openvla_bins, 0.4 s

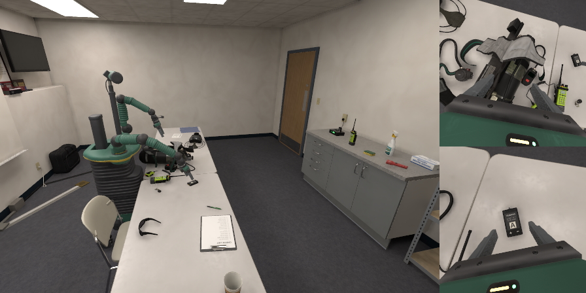R -281 280 1914, 31 76 58, 65 28 -71, 80. L -615 -130 2223, 33 85 40, 20 36 -91, 95. Base. Camera 1045, 0 -93 -36

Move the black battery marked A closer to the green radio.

131 153 141 121 124 135 187 128 128 128 128 128 128 220 128 128 128
